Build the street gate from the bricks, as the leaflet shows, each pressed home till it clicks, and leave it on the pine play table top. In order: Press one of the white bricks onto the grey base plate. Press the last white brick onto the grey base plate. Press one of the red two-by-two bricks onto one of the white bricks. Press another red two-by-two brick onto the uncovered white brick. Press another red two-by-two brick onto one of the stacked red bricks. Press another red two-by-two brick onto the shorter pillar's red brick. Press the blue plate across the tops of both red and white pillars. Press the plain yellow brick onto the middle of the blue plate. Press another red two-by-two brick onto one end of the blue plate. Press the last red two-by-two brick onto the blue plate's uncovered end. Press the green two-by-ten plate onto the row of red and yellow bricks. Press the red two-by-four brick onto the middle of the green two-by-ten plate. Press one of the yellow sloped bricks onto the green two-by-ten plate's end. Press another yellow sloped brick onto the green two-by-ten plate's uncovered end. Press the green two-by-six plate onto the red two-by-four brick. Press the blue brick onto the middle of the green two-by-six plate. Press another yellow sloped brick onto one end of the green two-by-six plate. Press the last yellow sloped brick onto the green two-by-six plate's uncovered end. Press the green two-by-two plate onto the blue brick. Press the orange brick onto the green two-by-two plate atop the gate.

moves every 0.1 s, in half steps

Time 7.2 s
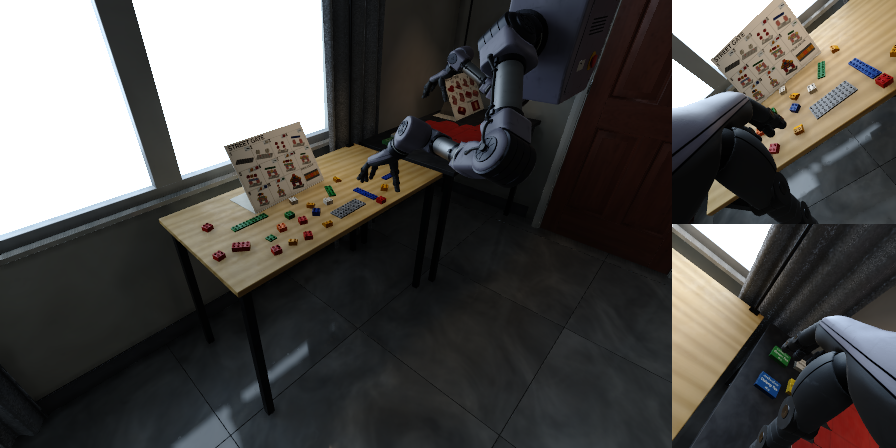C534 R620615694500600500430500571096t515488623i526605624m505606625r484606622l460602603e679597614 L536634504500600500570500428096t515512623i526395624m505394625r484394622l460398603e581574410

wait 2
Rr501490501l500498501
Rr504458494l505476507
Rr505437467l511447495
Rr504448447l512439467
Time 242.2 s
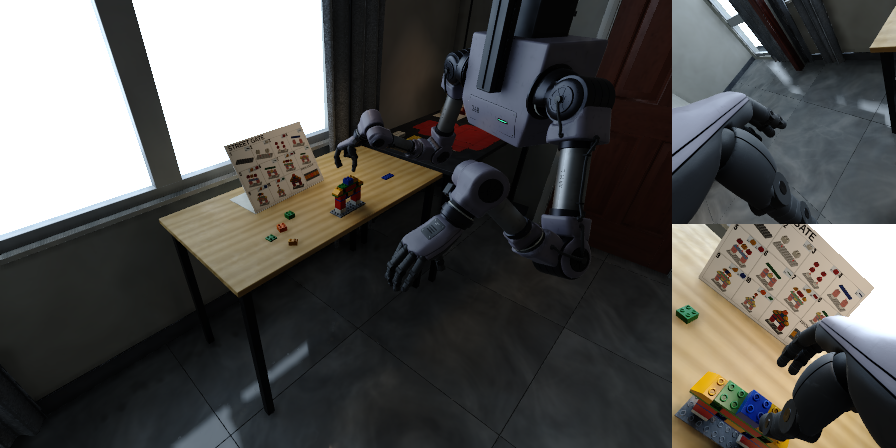C534 R506652575500600500422500562056t515512624i524582626m505583626r489540566l473538559e597638579 L540628389500600500596500528096t515512623i526395624m505394625r484394622l460398603e626632404

R391520437500476500500
R391540437500474500500
R392552438500474500500
R394560440500476502500
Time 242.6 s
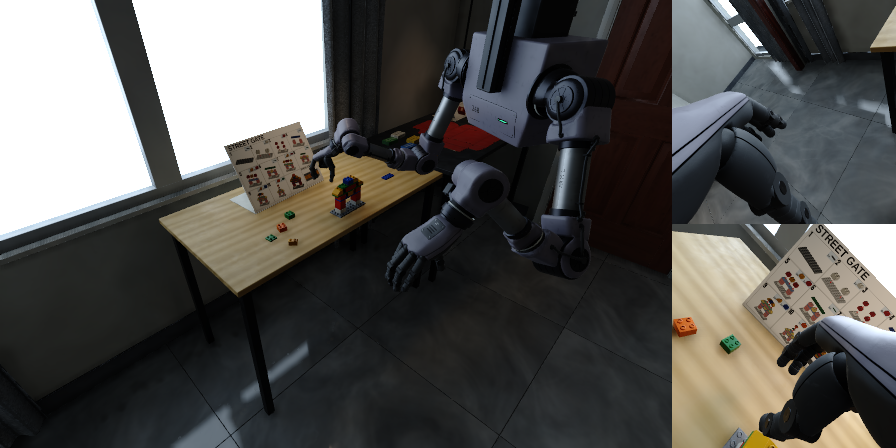C534 R482658561501600500411501546056t515512624i524582626m505583626r489540566l473538559e579639561 L540628389500600500596500528096t515512623i526395624m505394625r484394622l460398603e626632404

R399566441500476502500
R405572443500476502500
R411574448499478502500
R422572453499482502500
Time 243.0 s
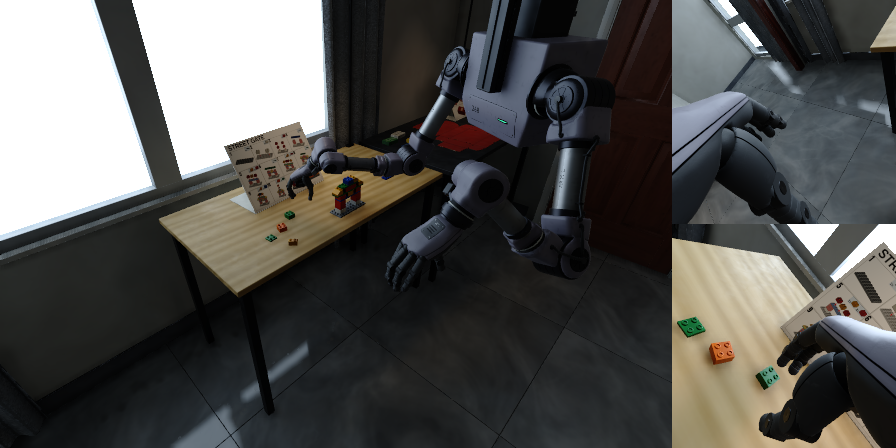C534 R462673549501600500405501530056t515512624i524582626m505583626r489540566l473538559e565634550 L540628389500600500596500528096t515512623i526395624m505394625r484394622l460398603e626632404

R439564464499486502500
R456556474500490502500
R474542486500494502500
R488530493
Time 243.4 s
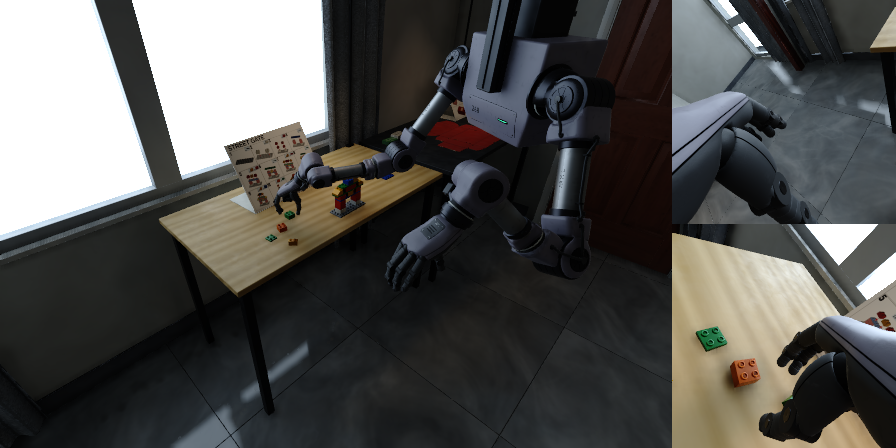C534 R451684542501600500403501522056t515512624i524582626m505583626r489540566l473538559e555628545 L540628389500600500596500528096t515512623i526395624m505394625r484394622l460398603e626632404

R498518499
hold
hold
hold
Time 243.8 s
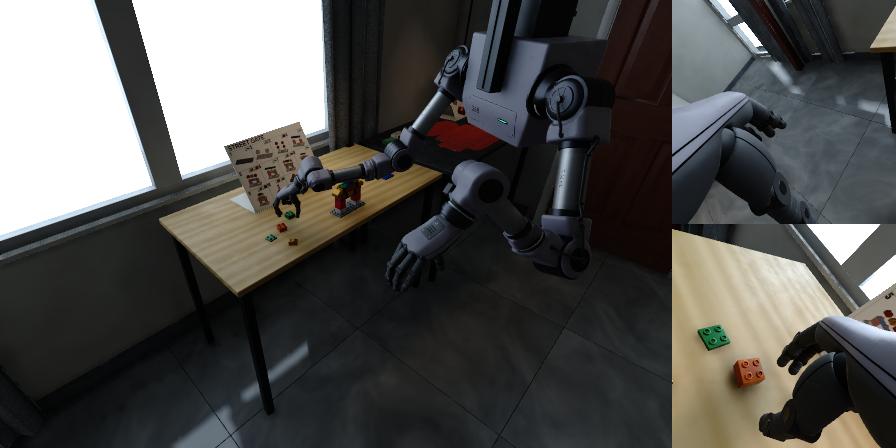C534 R451686542501600500403500522056t515512624i524582626m505583626r489540566l473538559e555628544 L540628389500600500596500528096t515512623i526395624m505394625r484394622l460398603e626631404

B500500501
B496498511
B488495528
B481491545
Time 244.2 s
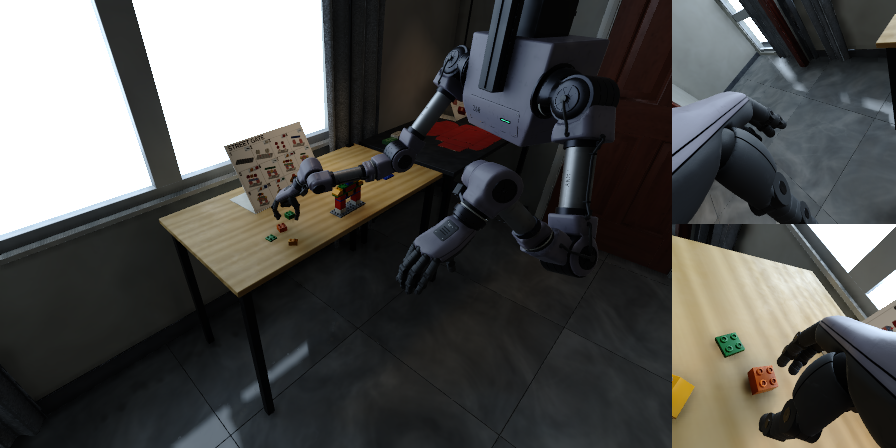C534 R451686535500600500401500517056t515512624i524582626m505583626r489540566l473538559e555628543 L549628386500600500594500533096t515512623i526395624m505394625r484394622l460398603e631631406

B477489554
B476489556
B479491549
B486494534
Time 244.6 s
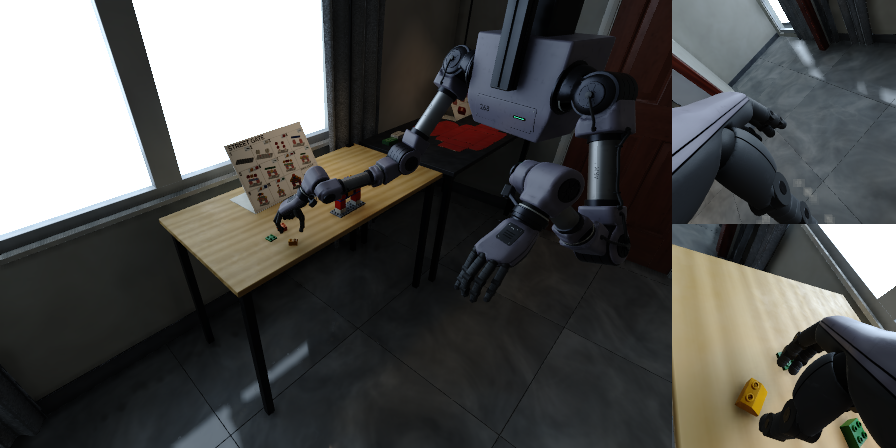C534 R457686514501600501400501502056t515512624i524582626m505583626r489540566l473538559e558628538 L576628383500600500588500547096t515512623i526395624m505394625r484394622l460398603e655631415

B494497514
hold
hold
hold
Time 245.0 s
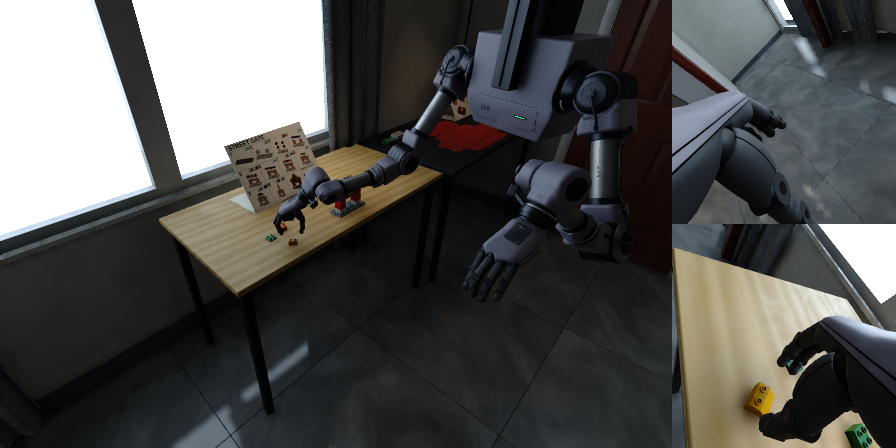C534 R457686513500600500400500501056t515512624i524582626m505583626r489540566l473538559e558628538 L578628383500600500588500548096t515512623i526395624m505394625r484394622l460398603e658631417

hold
hold
hold
R501512498t500504500i500497500m500496500
R503526495500498500500t500506500i500498500m500497500
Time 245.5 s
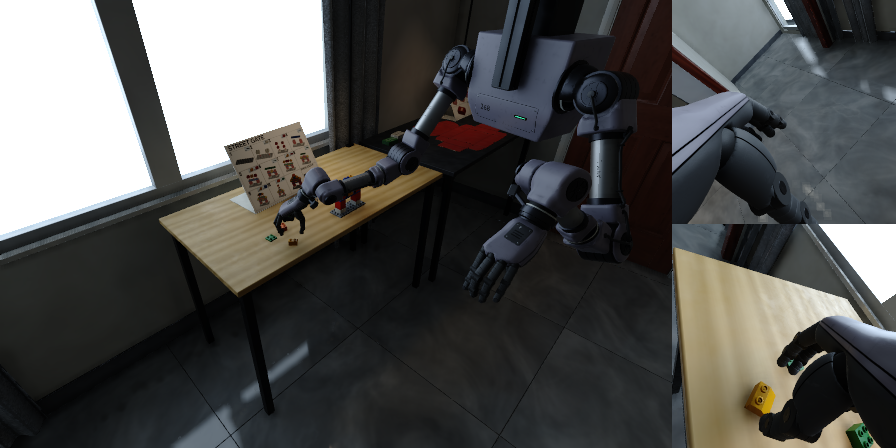C534 R457687513500600500400500501055t515512624i524582626m505582626r489540566l473538559e558628538 L578628383500600500588500548096t515512623i526395624m505394625r484394622l460398603e658631417

R503536495t501521497i499491499m500491498r500500498l500500498
R502538500t500501500i500498500m500498500r500500501l500500501
R500532500i500499500r500500501l500500501
R500520500t499496501i500499500m500500501l500500501
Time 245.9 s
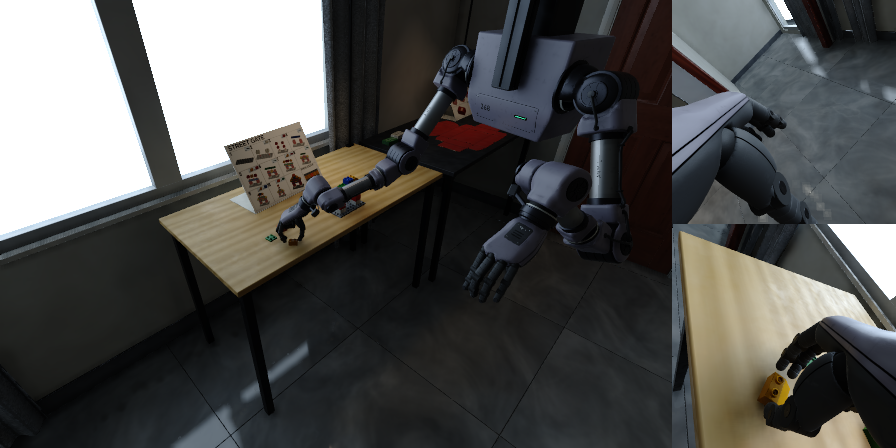C534 R457694512501600500400501500042t515520624i523577625m505577625r489540566l473537560e557627537 L578628383500600500588500548096t515512623i526395624m505394625r484394622l460398603e658631417

R500510500t500505500i499494500m500495500
Rt500510500i499491500m500491500
Rt500511500i499490500m500489500
Rt500510500i499489500m500489500
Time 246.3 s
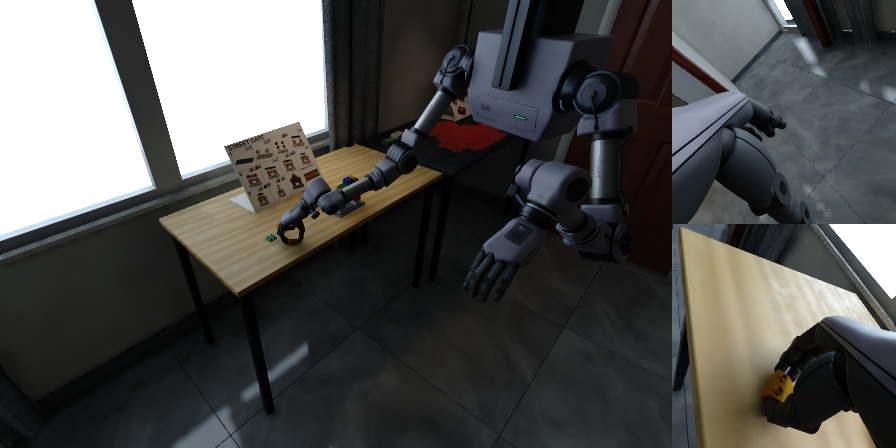C534 R457696512500600500400500500029t515526625i523570626m505570626r489540566l473538560e556627536 L578628383500600500588500548096t515512623i526395624m505394625r484394622l460398603e658631417

Rt500500499i500499500m500499500
Rt502517494i499493497m500493496r500500498l500500499
Rt504535485i499485494m500486492r500500497l500500497
Rt506544479i498478492m500479490
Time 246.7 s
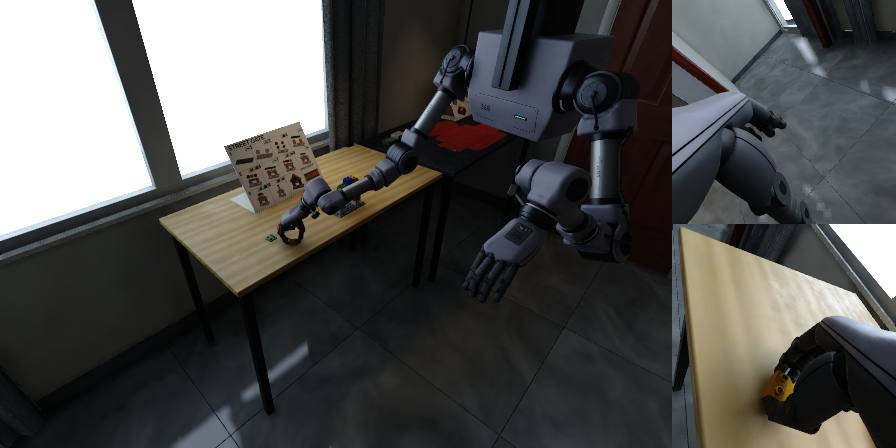C534 R457696512500600500400500500026t515527624i522568625m505568625r489540565l473538559e556627537 L578628383500600500588500548096t515512623i526395624m505394625r484394622l460398603e658631417

Rt505542480r500500497
R500498500i498477492r500500497l500500498
R502484501500498500500l500500498
R506468507500492500500m500478490r500500497l500500498
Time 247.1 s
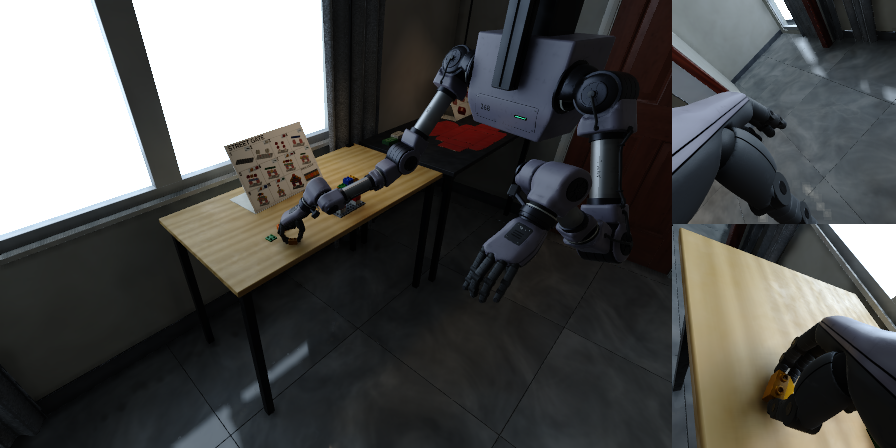C534 R458694512500600500400500499025t514528624i522568625m505568625r489540561l473538556e557627537 L578628383500600500588500548096t515512623i526395624m505394625r484394622l460398603e658631417

R516454523500476500500t507542479l500500498
R530450538500456500500r500501497l500501498
R541448549500442500500
R547448554500434498500
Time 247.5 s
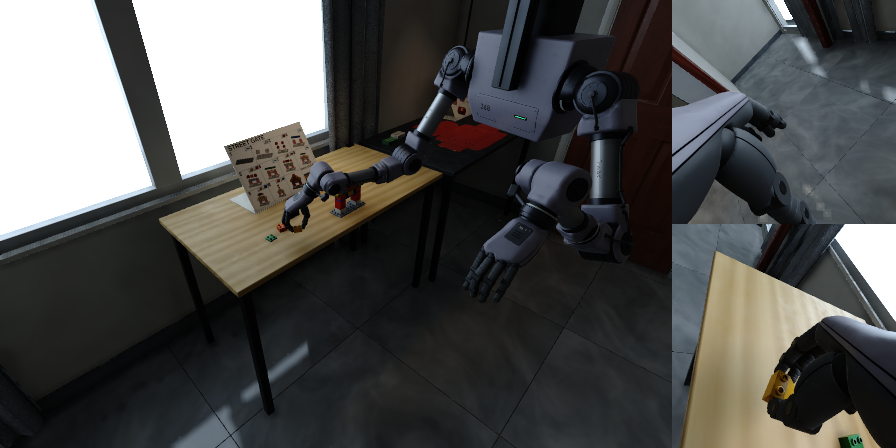C534 R463684519499600501404500471025t514528624i522568625m505568625r488541558l473538553e564634550 L578628383500600500588500548096t515512623i526395624m505394625r484394622l460398603e658631417

R549452556498430499500r500501498l500501498
R549454556498430499500
R547458556500432498500
R550458558500430498500t508542479r500501499l500501499
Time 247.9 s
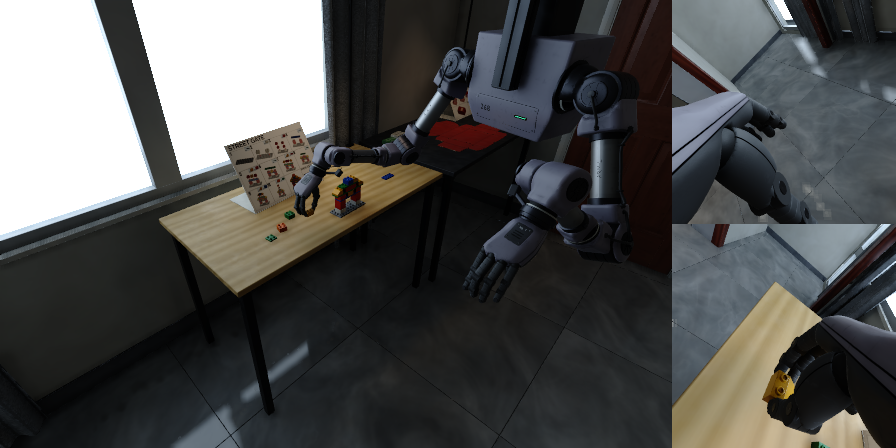C534 R473674531499600501430500428025t514528624i522568625m505568625r488542556l472539551e566633574 L578628383500600500588500548096t515512623i526395624m505394625r484394622l460398603e658631417

R550460558500430498500
R548464558499430496500
R548464558497430497500
R547466556497432497500
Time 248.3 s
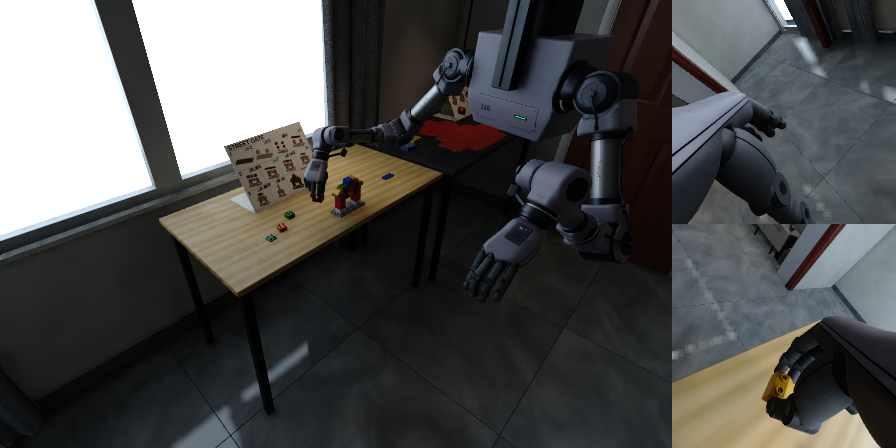C534 R484666544499600501475500403025t515528624i522568625m505568625r488543555l472540551e563622597 L578628383500600500588500548096t515512623i526395624m505394625r484394622l460398603e658631417

R548466558500432498500
R548470558500432498500
R548472558499432496500
R548474558499432496500
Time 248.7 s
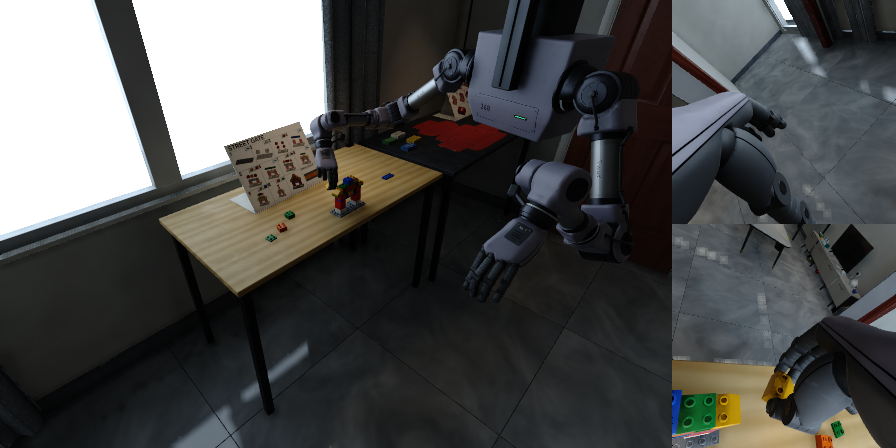C534 R495659556499600500527501404025t515528624i522568625m505568625r488543555l472540551e559610610 L578628383500600500588500548096t515512623i526395624m505394625r484394622l460398603e658631417

R544478553500436498500
R541484549500442498500
R533492541501454498500
R525498533501462498500
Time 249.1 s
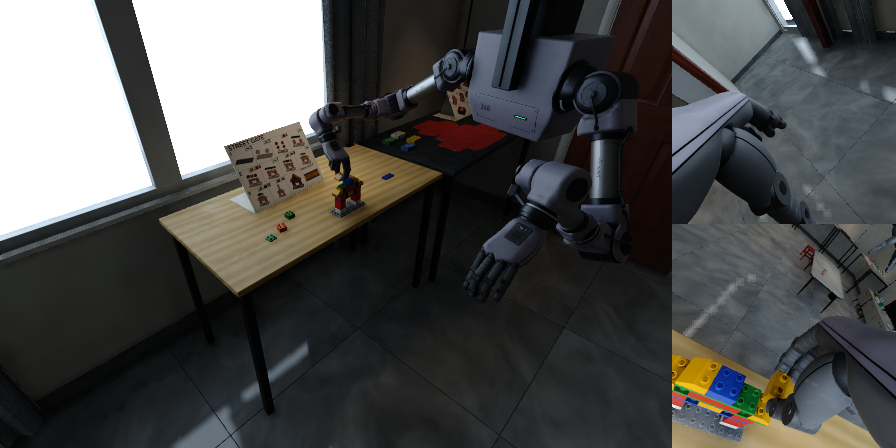C534 R503656566499600500564501423025t515528624i522568625m505568625r488543555l472540551e559604615 L578628383500600500588500548096t515512623i526395624m505394625r484394622l460398603e658631417

R516506523500474498500
R509512512500486498500
R505508505
hold
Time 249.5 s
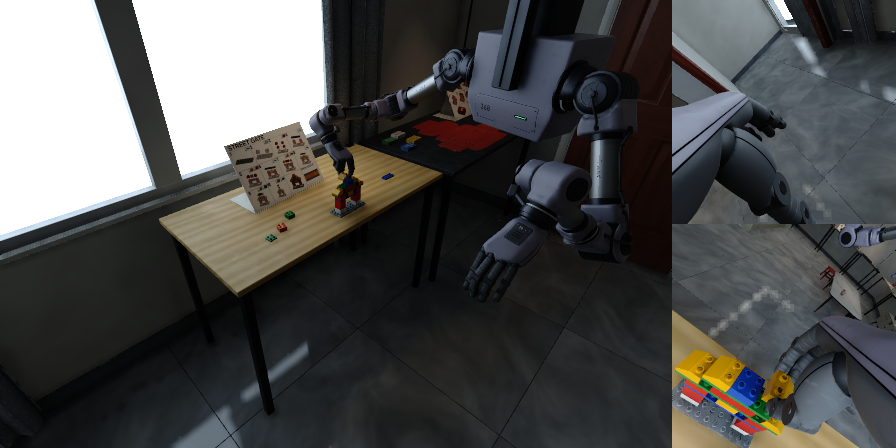C534 R506657569500600499574500432025t515528624i522568625m505568625r488543555l472540551e559604614 L578628383500600500588500548096t515512623i526395624m505394625r484394622l460398603e658631417

R498500500502500500500
hold
R500500500
hold
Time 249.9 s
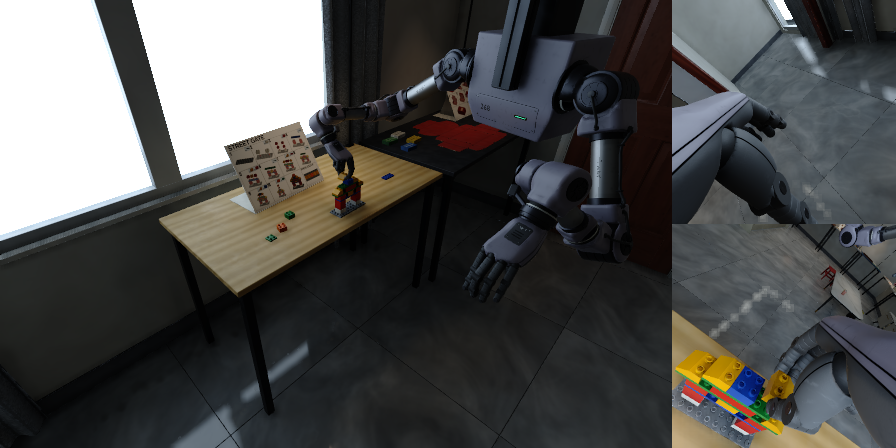C534 R506657569500600500574500432025t515528624i522568625m505568625r488543555l472540551e559605614 L578628383500600500588500548096t515512623i526395624m505394625r484394622l460398603e658631417

R498508500
R496516499
R498522499
R500522500
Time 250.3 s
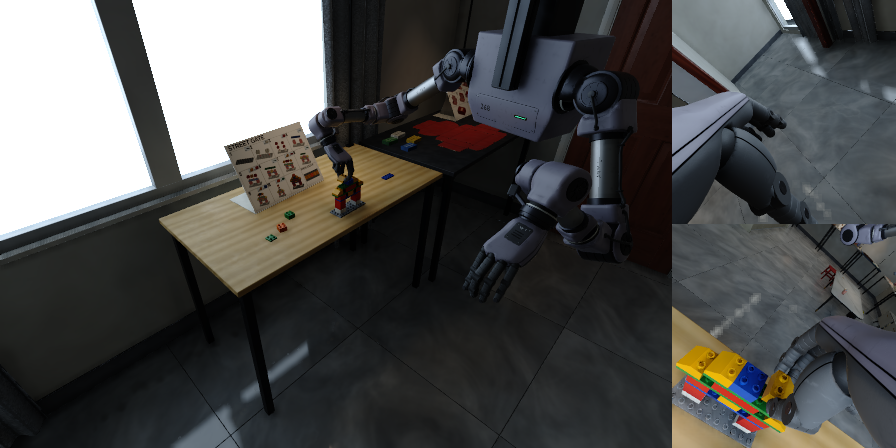C534 R505660569500600500574500432025t515528624i522568625m505568625r488543555l472540551e559607612 L578628383500600500588500548096t515512623i526395624m505394625r484394622l460398603e658631417

R500516502500502500500
R500510502
R500506502500500500500
R502504501
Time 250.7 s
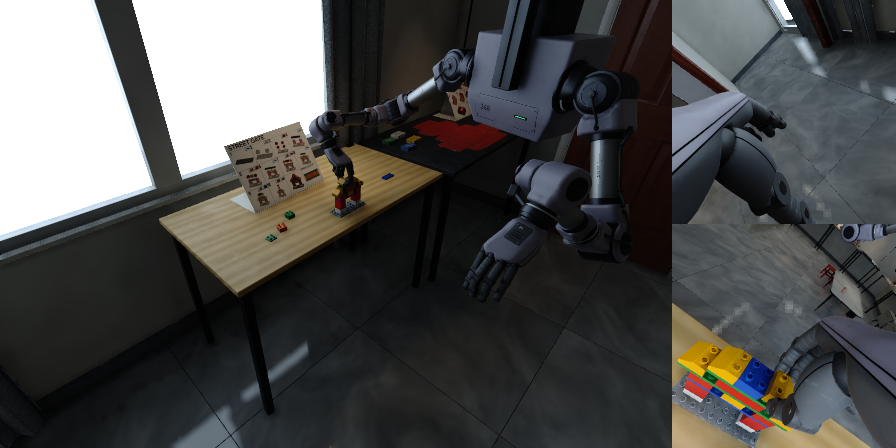C534 R505663570500600500573500432025t515528624i522568625m505568625r488543555l472540551e559609611 L578628383500600500588500548096t515512623i526395624m505394625r484394622l460398603e658631417

R502504500
R500504500
R500504500
R500504500
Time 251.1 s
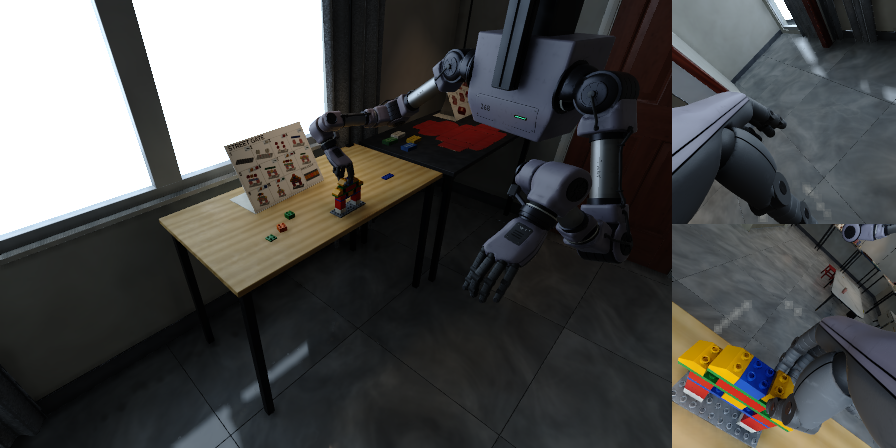C534 R505664570500600500573500432025t515528624i522568625m505568625r488543555l472540551e560609610 L578628383500600500588500548096t515512623i526395624m505394625r484394622l460398603e658631417

R500506500
R500508500
R500508500
R502510501
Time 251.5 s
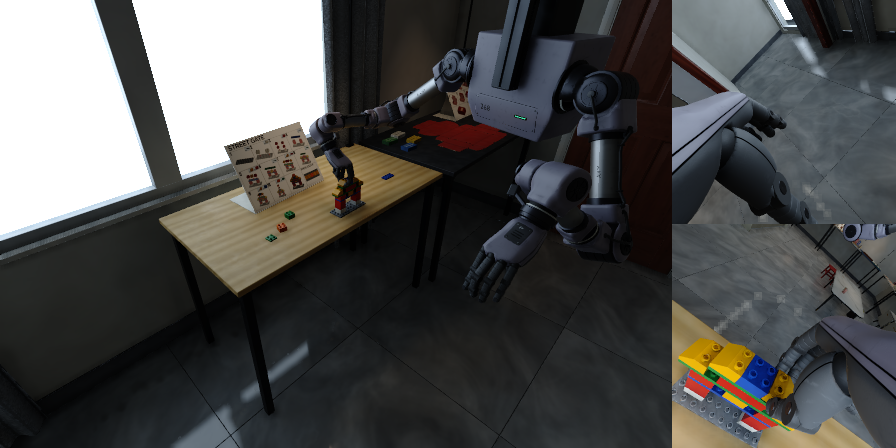C534 R505665570500600500573500432025t515528624i522568625m505568625r488543555l472540551e560610610 L578628383500600500588500548096t515512623i526395624m505394625r484394622l460398603e658631417

R504512501
R504514501
R506516500m500479491
R506514500
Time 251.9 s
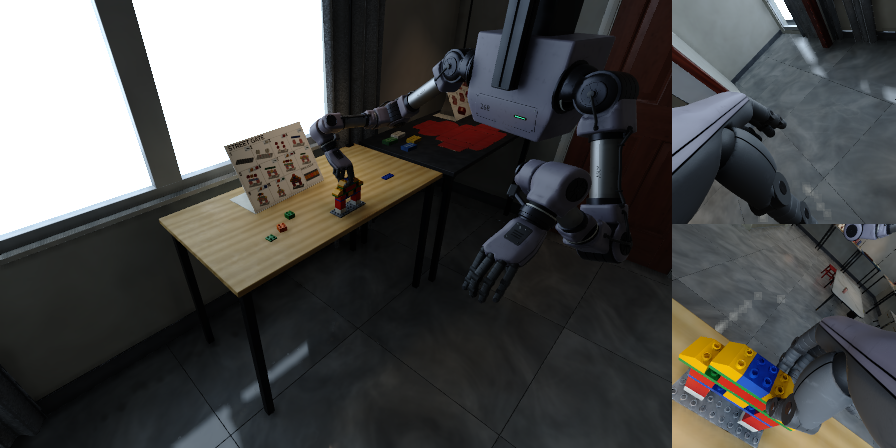C534 R505666570500600500573500432025t515528624i522568625m505568625r488543555l472540551e560610610 L578628383500600500588500548096t515512623i526395624m505394625r484394622l460398603e658631417

R506514500
hold
hold
R506516500
R506518500
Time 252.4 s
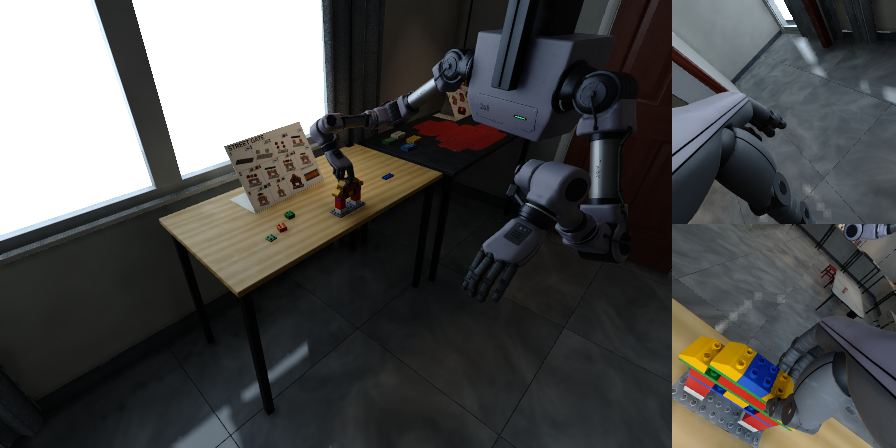C534 R505666570500600500573500432025t515528624i522568625m505568625r488543555l472540551e560610610 L577628383500600500588500548096t515512623i526395624m505394625r484394622l460398603e658631417

R506518500t505542479
R508520500
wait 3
R504508501
R500498500t504533487i499483495m500484494
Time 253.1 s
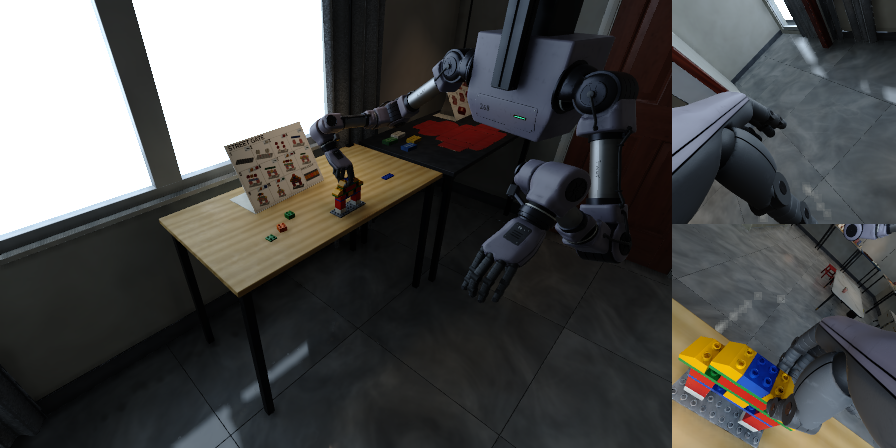C534 R505666570500600500573500432025t515528624i522568625m505568625r488543555l472540551e560610610 L578628383500600500588500548096t515512623i526395624m505394625r484394622l460398603e658632417

R500498500t501512497i500494499m500494498
R500498500t500499500i500501500m500500499
Rm500500499
Ri500501500m500501500
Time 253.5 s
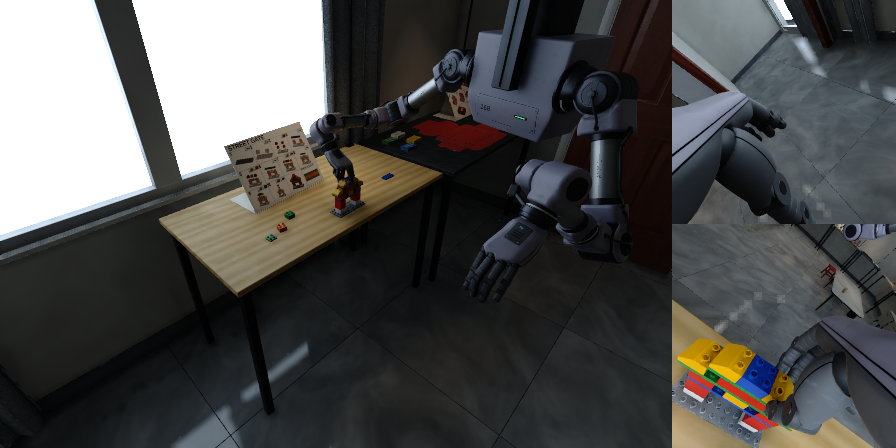C534 R505665570500600500573500432029t515525624i522569625m505569625r488543555l472540551e560610610 L578628383500600500588500548096t515512623i526395624m505394625r484394622l460398603e658632417

Rt500500499
Rt500498499i500503500m500503500
Rt500492500i501507500m500507500r500499503l500499502
Rt501490500i501509500m500508500r500498506l501498505
Rt501494501i500505500m500505500r500497507l501498506
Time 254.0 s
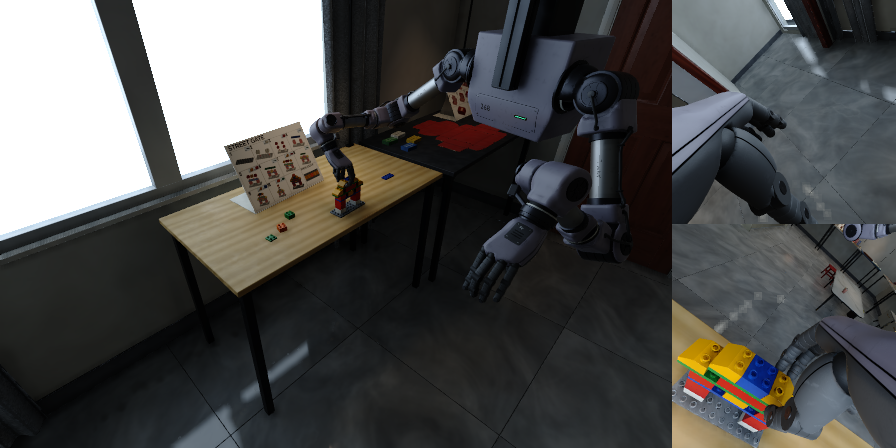C534 R505665570500600500573500432042t515519624i523576625m505576625r488541558l473539553e560610610 L578628383500600500588500548096t515512623i526395624m505394625r484394622l460398603e658631417

R500498500i500501500m500501500r500499506l500499505
R500484500i500498500m500499500r500500505l500500504
R498468500500502500500t500501500
R488450503500514500500r500500502
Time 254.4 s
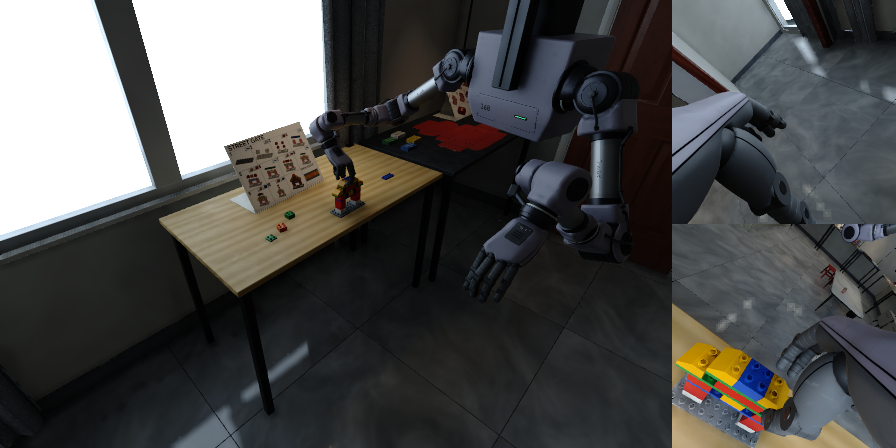C534 R505662570500600500573500432045t515517624i523577625m505577625r489540565l473538559e559608612 L578628383500600500588500548096t515512623i526395624m505394625r484394622l460398603e658631417

R480444503500528500500
R474464502500534500500
R476494502498532500500
R486514501498520500500
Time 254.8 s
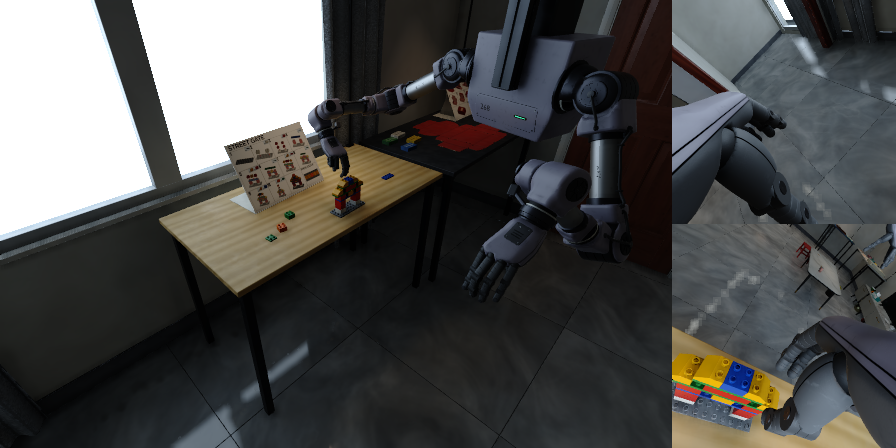C534 R500654570500600500556500417044t515517624i523576625m505577625r489540566l473538559e558599618 L578628383500600500588500548096t515512623i526395624m505394625r484394622l460398603e658631417

R494518501500508500500
R498512500
hold
R500502500
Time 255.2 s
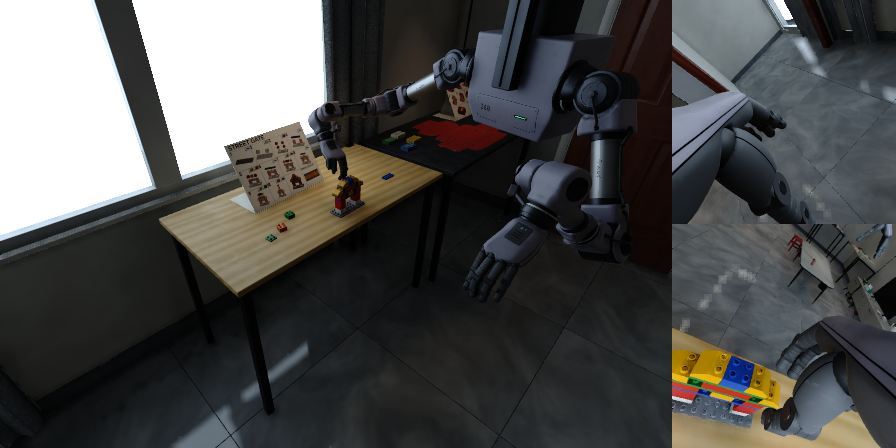C534 R500657570500600500553500415044t515517624i523576625m505577625r489540566l473538559e558601617 L578628383500600500588500548096t515512623i526395624m505394625r484394622l460398603e658631417

hold
hold
Rt499497501i500504501m500495498
Rt499488502i501514502m500480487
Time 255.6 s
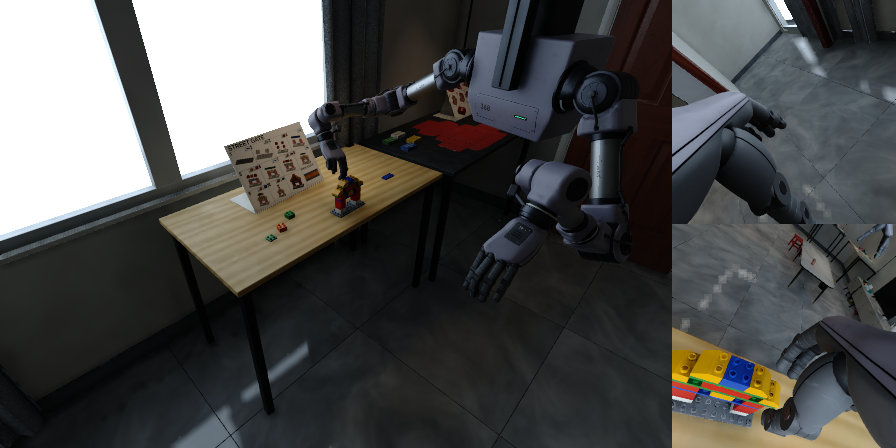C534 R500657570500600500553500415046t515515625i523578626m505574624r489540566l473538559e558601617 L578628383500600500588500548096t515512623i526395624m505394625r484394622l460398603e658631417

Rt500478501i502522501m500472471
Rt500475498i502523498m500473458
Rt501482497m500487464
R500500500500502500500m500495482
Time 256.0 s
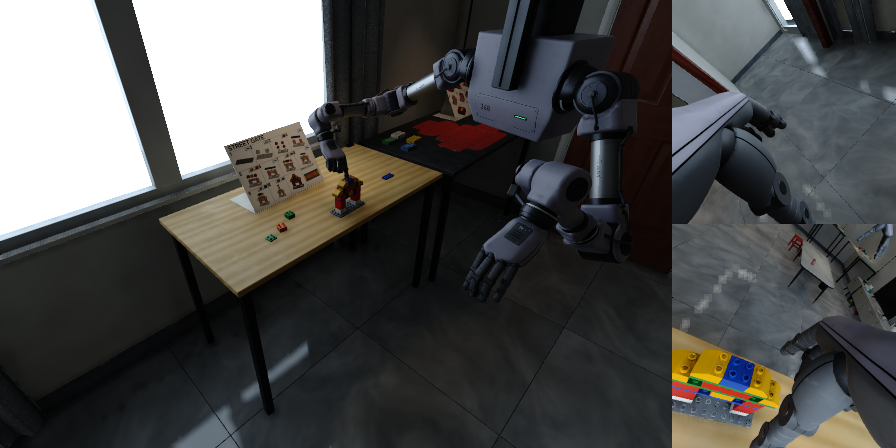C534 R500657570500600500553500415068t515490624i526602626m505544579r489540566l473538559e558601617 L578628383500600500588500548096t515512623i526395624m505394625r484394622l460398603e658631417

Ri500503499m500499493
Rm500500497
B501500500
B507497505
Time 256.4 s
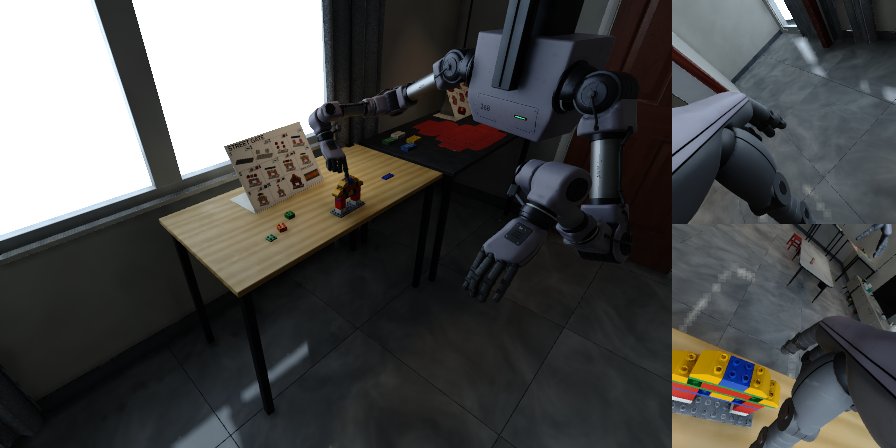C534 R500657570500600500553500415071t515488623i526603625m505544575r489540566l473538559e558601617 L578628383500600500588500548096t515512623i526395624m505394625r484394622l460398603e658631417

B518492514
B531486525
B543482533
B551479539
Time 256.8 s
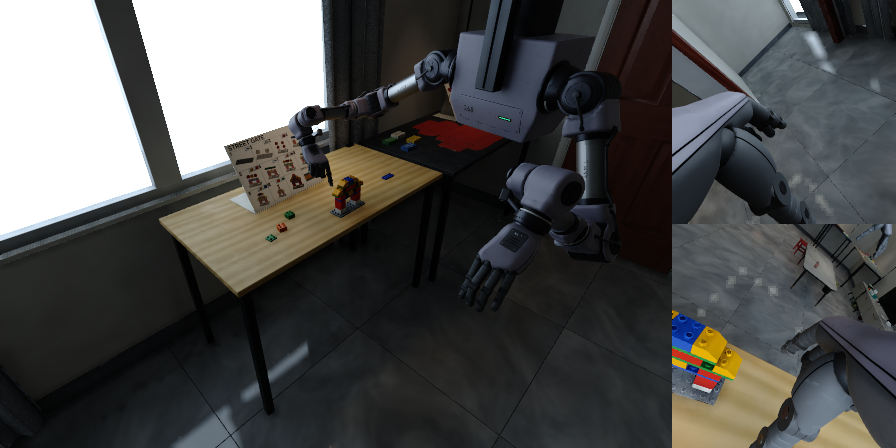C534 R479657557500600500559500420071t515488623i526603625m505544575r489540566l473538559e538601610 L572628377500600500583500555096t515512623i526395624m505394625r484394622l460398603e651631417

B555478542
B555478543
B555478542
B549480538
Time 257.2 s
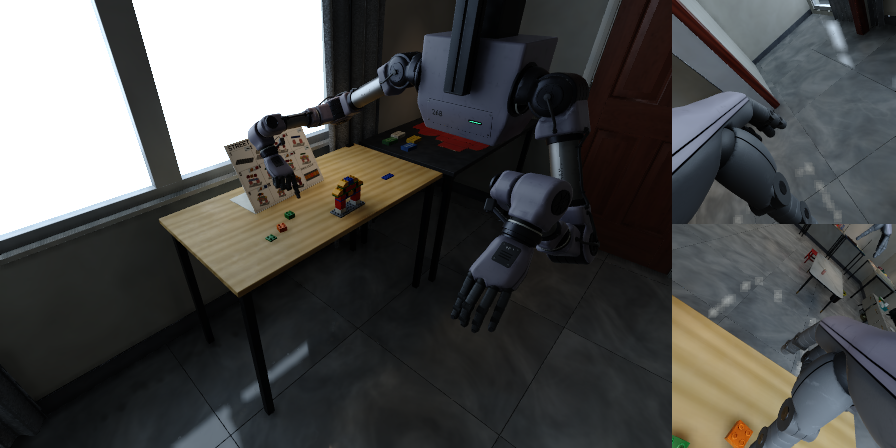C534 R449657532500600500569500428071t515488623i526603625m505544575r489540566l473538559e501601592 L564628365499600500576501565096t515512623i526395624m505394625r484394622l460398603e638631416

B539484530
B528488522
R505502503 B515494512
hold
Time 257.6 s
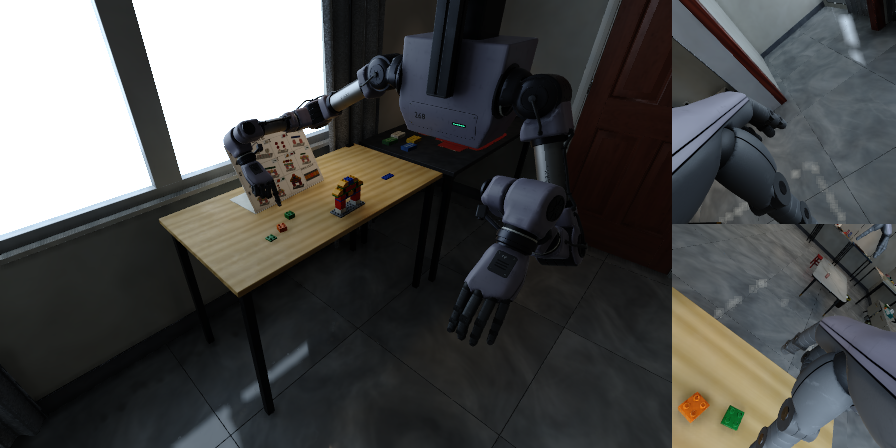C534 R436657520500600500573500432071t515488623i526603625m505544575r489540566l473538559e482601581 L561628360500600500572500570096t515512623i526395624m505394625r484394622l460398603e630631414

hold
hold
hold
hold
